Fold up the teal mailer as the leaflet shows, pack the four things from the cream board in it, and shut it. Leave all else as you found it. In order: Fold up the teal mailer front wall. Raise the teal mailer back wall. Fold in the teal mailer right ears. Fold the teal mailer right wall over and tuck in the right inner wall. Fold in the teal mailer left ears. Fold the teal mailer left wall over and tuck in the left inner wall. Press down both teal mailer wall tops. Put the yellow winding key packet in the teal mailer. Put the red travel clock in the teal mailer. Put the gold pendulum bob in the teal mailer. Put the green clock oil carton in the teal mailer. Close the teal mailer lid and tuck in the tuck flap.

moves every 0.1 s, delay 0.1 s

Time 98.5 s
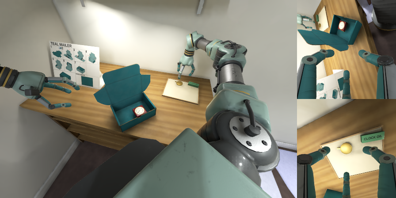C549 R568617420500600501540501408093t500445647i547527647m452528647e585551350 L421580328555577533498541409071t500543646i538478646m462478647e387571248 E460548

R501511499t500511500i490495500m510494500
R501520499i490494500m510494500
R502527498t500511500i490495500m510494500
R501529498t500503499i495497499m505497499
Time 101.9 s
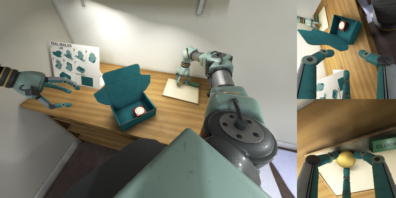C549 R567637420500600500540500408045t500469646i525514645m473516646e580561352 L421580328555577533498541409071t500543646i538478646m462478647e387571248 E460548

R501478498
hold
hold
hold
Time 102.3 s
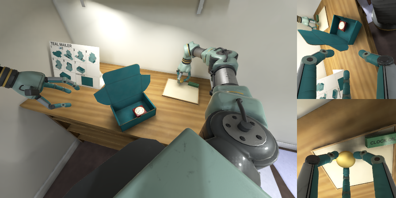C549 R567631420500600500540500408045t500469646i525514645m472515646e582557351 L421580328555577533498541409071t500543646i538478646m462478647e387571248 E460548

hold
R495486492500502500500e503497498
R489472482500505500500
R480462469500509500500
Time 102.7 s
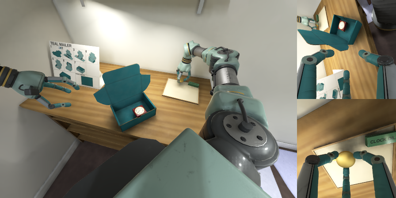C549 R566628419501600500539500408045t500469646i525514645m472515646e583556351 L421579328555577533498541409071t500543646i538478646m462478647e387570247 E460548

R474460460500511501500
R468467453500513501500
R464477449500514500500
R461487446500515500500
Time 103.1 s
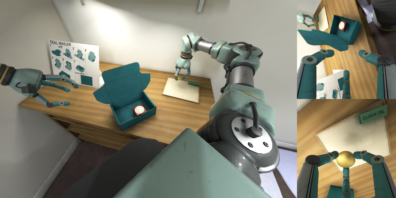C549 R557615406500600501527501404045t500469646i524514645m472515646e594550345 L421577328555577533498541409071t500543646i538478646m462478647e387569248 E460548

R460493444499516500500
R460497442499516501500
R459498441499516501500
R459499441499516501500
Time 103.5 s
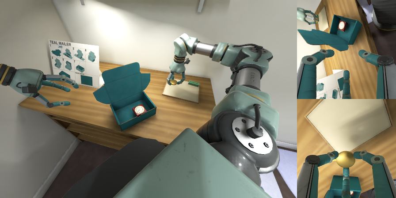C549 R544612388501600501509501400045t500469646i524514645m472515646e599550341 L421578328555577533498541409071t500543646i538478646m462478647e387569248 E460548

R458498443499517500500i491493497
R456499446499517500500e475496517
R453499450499517500500
R448499457499516501500
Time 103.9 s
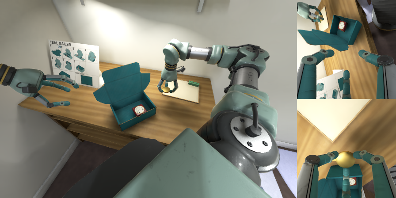C549 R529612369501600501491501400045t500469646i525513645m472515646e598551343 L421578328555577533498541409071t500543646i538478646m462478647e387570248 E460548

R443500464500516501500
R438500472500516501500
R435500477500517500500
R433500480499517500500
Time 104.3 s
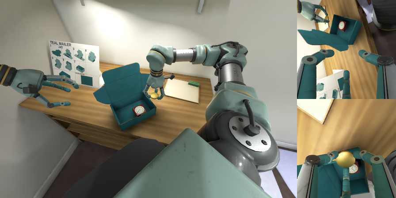C549 R510612358501600501473501404045t500469646i525513645m472515646e584550350 L421578328555577533498541409071t500543646i538478646m462478647e387570248 E460548

R433500480499517500500
R433500480500516501500
R435501481500516501500
R443508483500514501500
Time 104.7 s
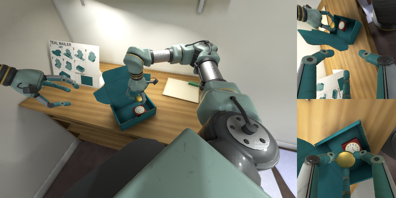C549 R487612351501600500455501411045t500469646i525513645m472515646e562552358 L421578328555577533498541409071t500543646i538478646m462478647e387570248 E460548

R454517486500512501500
R471531491e459518500
R486543495500504501500i491493496m510490496e473525498
R496549498
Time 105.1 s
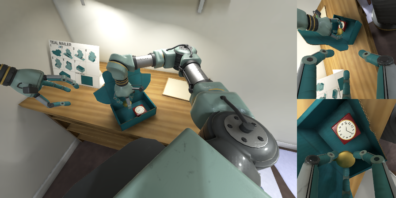C549 R472618347501600500444501417045t500469646i525513645m472515646e544556360 L421578328555577533498541409071t500543646i538478646m462478647e387569248 E460548

R500548500
R502541500
R502532500
R502519499
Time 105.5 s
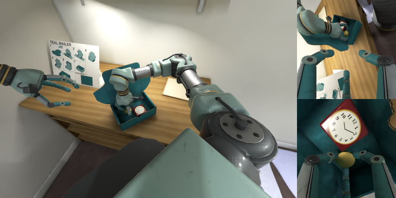C549 R471634347501600500443500418045t500468646i524513645m472514646e542565358 L421578328555577533498541409071t500543646i538478646m462478647e387570248 E460548

hold
hold
hold
hold
hold
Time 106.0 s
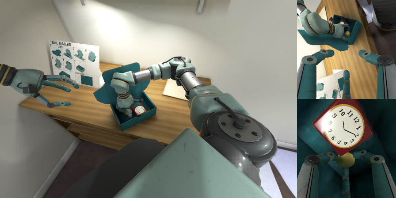C549 R471638347501600500443500418045t500468646i524513645m472514646e542568358 L421578328555577533498541409071t500543646i538478646m462478647e387570248 E460548

hold
hold
R502499500
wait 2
Rt500505499i496496498m506496498
R501498499t500501500i499500500m501500500
R501497499t500499500i501501500m499501500
R501492499t500498500i502502500m497501500
R502474500t500496500i503502500m497501500
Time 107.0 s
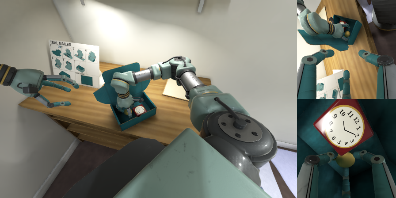C549 R471637347501600500443500418047t500467646i525514645m471515646e542568358 L421578328555577533498541409071t500543646i538478646m462478647e387570248 E460548

R503454500501500500500t500495500i506504500m496502500
R508443502i506504501m497503500
R515444503i505503501
R528456506500499499500i503502501m499502500
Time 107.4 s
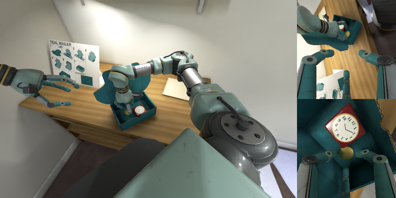C549 R472625347500600501443501418057t500462646i530517646m467517646e543561359 L421578328555577533498541409071t500543646i538478646m462478647e387570248 E460548

R541469510
R554482514500498500500
R563491516500498500500i501501500
R568497518500498500500
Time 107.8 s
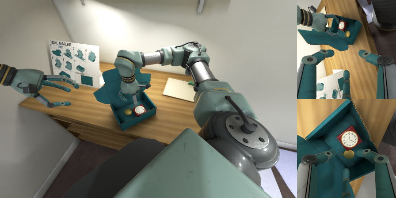C549 R483613350501600501444501417061t500461646i533519646m466519646e555553359 L421578328555576533498541409071t500543646i538478646m462478647e387570249 E460548

R570499518500498500500
R570500519500498500500
R569500520500497500500
R568500523
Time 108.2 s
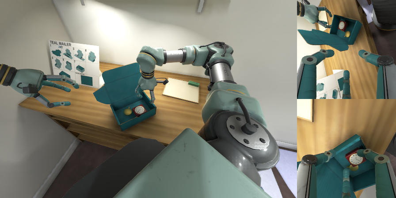C549 R505612356500600501446501416062t500461646i534519646m466519646e578552353 L421578328555577533498541409071t500543646i538478646m462478647e387570248 E460548

R566500527500498499500
R563501533500498499500
R561502537500497500500
R560503540
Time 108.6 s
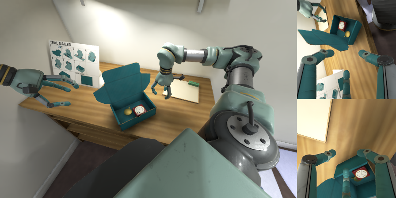C549 R526612365501600501449501414062t500461646i534519646m466519646e596552344 L421578328555577533498541409071t500543646i538478646m462478647e387570248 E460548

R559503541501498500500
R559503542501498500500
R559502542501497499500
R559502542
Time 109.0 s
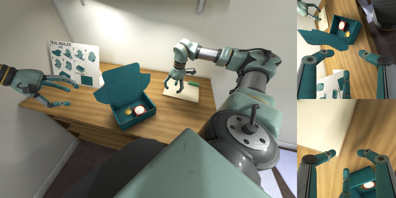C549 R545613379500600501451501413062t500461646i534519646m466519646e605552336 L421578328555577533498541409071t500543646i538478646m462478647e387570248 E460548

R559502541500497500500
R559503541
R559503541500497500500
R559503542
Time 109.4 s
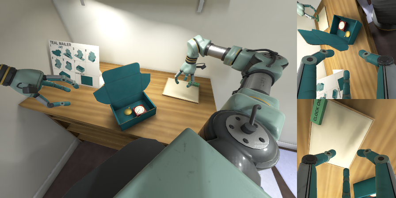C549 R565614393500600501453501412062t500461646i534519646m466519646e608552334 L421578328555577533498541409071t500543646i538478646m462478647e387570248 E460548

R558503542501498499500e479498519
R555503540501498499500e475498522
R552503537501498499500e468498526
R541502528501498500500
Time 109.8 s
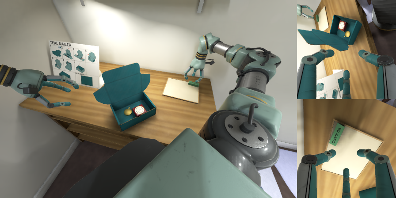C549 R583615407500600501455501410062t500461646i534519646m466519646e604552338 L421579328555577533498541409071t500543646i538478646m462478647e387570248 E460548

R525501517
hold
hold
hold
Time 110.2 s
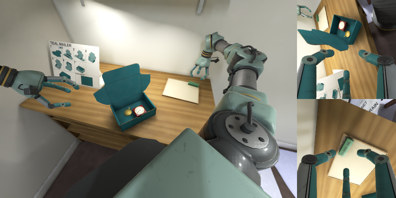C549 R593616414500600501457501410062t500461646i534519646m466519646e598553342 L421579328555577533498541409071t500543646i538478646m462478647e387570248 E460548

hold
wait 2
R501501499
R500502499
hold
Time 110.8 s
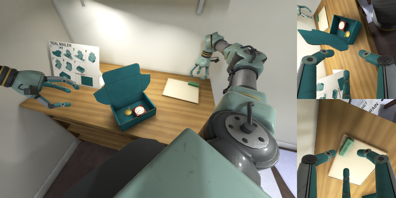C549 R593616414500600501457501410062t500461646i534519646m466519646e598553342 L421579328555577533498541409071t500543646i538478646m462478647e387570248 E460548

hold
hold
R500516498499500500500
R500532497
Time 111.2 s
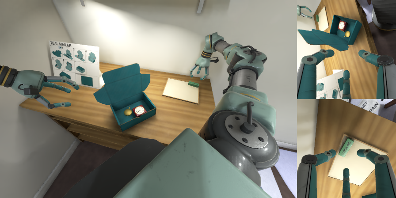C549 R593617414500600501457501410062t500461646i534519646m466519646e598553342 L421579328555577533498541409071t500543646i538478646m462478647e387570248 E460548

R500541496499499500500
R501540497
R500533498
R500527499
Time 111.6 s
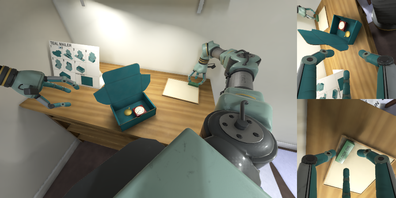C549 R593629413500600500458500409062t500461646i534519646m466519646e597556343 L421579328555577533498541409071t500543646i538478646m462478647e387570248 E460548

R501521499
R502516499
R502510499
hold
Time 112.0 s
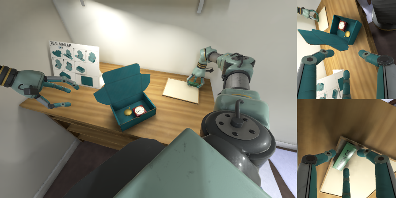C549 R593636413500600500458500409062t500461646i534519646m466519646e595559344 L421579328555577533498541409071t500543646i538478646m462478647e387570248 E460548

hold
hold
Rt500504500i497498500m503499500
Rt500512500i490494500m510495500
Rt500512500i490494500
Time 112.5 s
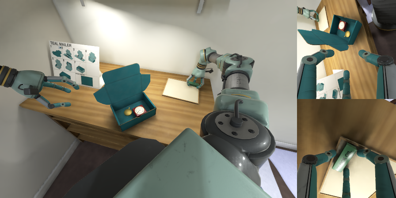C549 R593636413500600500458501409058t500463646i532519646m468518646e595560344 L421579328555577533498541409071t500543646i538478646m462478647e387570248 E460548

Rt500511500i490494500m510495500
Rt500505500i496498500m504498500
Rt500499500i501500500m504498500
Rt500502499i498498499m501499500
Rt500506498i493496498m505496498
Rt500510497i489493496m509494496
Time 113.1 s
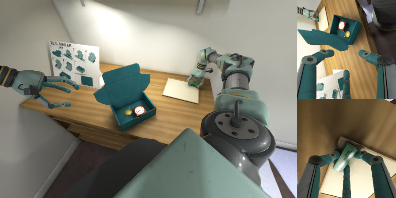C549 R593636413500600500458501409039t500472647i524514647m477514647e595560344 L421579328555577533498541409071t500543646i538478646m462478647e387570248 E460548

Rt500511496i489493495m511493495
hold
Rt500511496i494493497m506494497
Ri495493498m504493498
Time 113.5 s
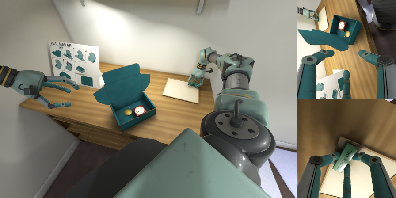C549 R593636413500600500458501409031t500474647i518513645m482513645e595560344 L421579328555577533498541409071t500543646i538478646m462478647e387570248 E460548

hold
hold
Ri493493496m506494497
hold
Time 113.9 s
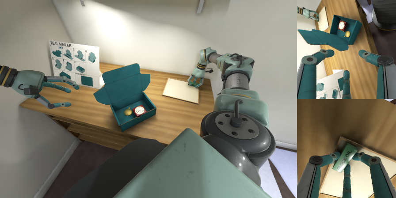C549 R593636413500600500458501409031t500474647i518513646m481513645e595560344 L421579328555577533498541409071t500543646i538478646m462478647e387570248 E460548

hold
R500485499
R497470497499499500500
R489459491500497500500
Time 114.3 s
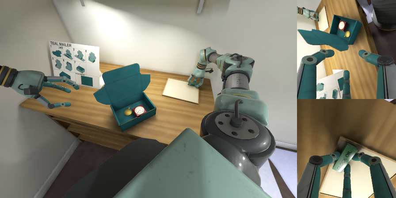C549 R593636413500600500458500409031t500474647i518513645m482513645e595560344 L421579328555577533498541409071t500543646i538478646m462478647e387570248 E460548

R480457484500494500500
R469459475500491501500
R460463468500488501500
R452472463499486500500
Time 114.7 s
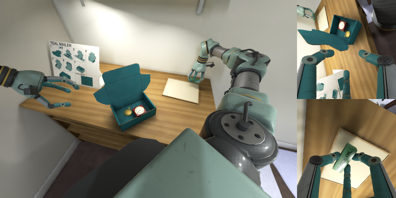C549 R587622409500600500463500407031t500474647i518513645m482513645e602554339 L421579328555577533498541409071t500543646i538478646m462478647e387570248 E460548

R448482460499485500500
R445491459499484500500
R444496458500483501500
R443499457499483501500
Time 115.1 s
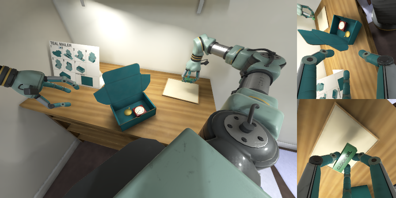C549 R570614397501600500479500402031t500474647i518513645m482513645e607552335 L421579328555577533498541409071t500543646i538478646m462478647e387570248 E460548

R443499456499483501500
R442499456499483501500
R443499456500483501500i496493498m505493497
R443500457500483500500i500493499m501493498e472499523 Le500500501
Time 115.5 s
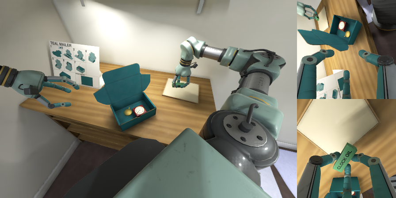C549 R550613382500600500498500400027t500474647i514513644m485513644e606552336 L421579328555577533498541409071t500543646i538478646m462478647e387570248 E460548

R443500457499483500500
R443499458499484500500
R443498459499484501500i501493499m499493499
R441499461500483501500
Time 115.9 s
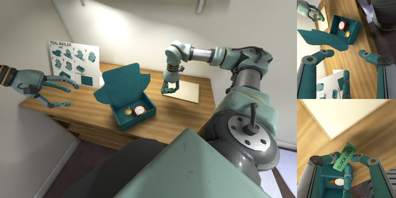C549 R531612368501600500518500402027t500474647i514512644m486513643e599551342 L421578328555577533498541409071t500543646i538478646m462478647e387570248 E460548

R440500463500483501500
R438500465500483501500i502492500e433498533 Le500499501
R439501466499484500500
R443505469499485500500m498492500
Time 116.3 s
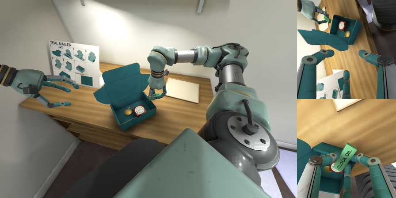C549 R511612355500600500536500407027t500474647i514512644m485512644e583551351 L421578328555577533498541409071t500543646i538478646m462478647e387570248 E460548

R451512473499487500500
R466523481500491501500
R481532489500495501500
R493534495i503492499m498492499
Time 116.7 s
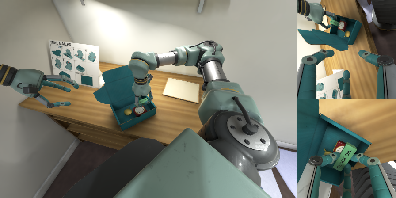C549 R493615346501600500550499414027t500473647i514512645m485512644e565552357 L421578328555577533498541409071t500543646i538478646m462478647e387569248 E460548

R499530498500499501500
R501520500
hold
hold
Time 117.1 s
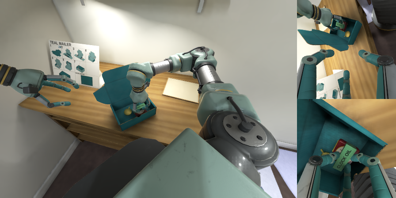C549 R491625345500600500552500415027t500473647i514511644m485512644e562558358 L421578328555577533498541409071t500543646i538478646m462478647e387569248 E460548

hold
hold
hold
R502501500t500506498i501497500m499497500
R502500499t500499500i500499500m500499500
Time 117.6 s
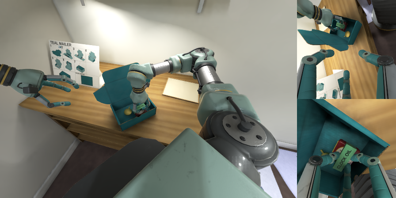C549 R491626345500600500552501415027t500473647i515512644m485512644e562558358 L421578328555577533498541409071t500543646i538478646m462478647e387569249 E460548

R502499500t500498500i501501500m498501500
R502495500t500497500i503501500m497501500
R505478502498504500500t500497500i504502500m496502500
R508460504496509501500t500493500i511504501m490504501
